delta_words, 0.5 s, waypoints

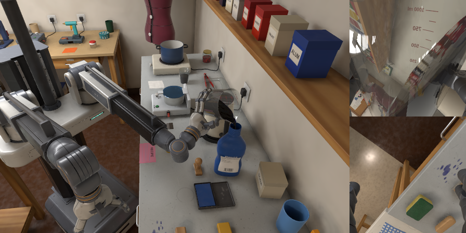R -203 623 312, 0 100 0, 70 0 72, 126, tips 0 -75 146, 12 74 147, -12 74 147. L 152 531 740, 58 -25 78, 54 83 -13, 101, tips 0 56 146, 12 -62 148, -12 -61 147. Camera 826, 0 62 78, 100 1 0

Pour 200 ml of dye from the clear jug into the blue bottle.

R right 0 tipaway 0 L up 4 tipaway 1 tipleft 1 close 14t500465498i500529502m500532501
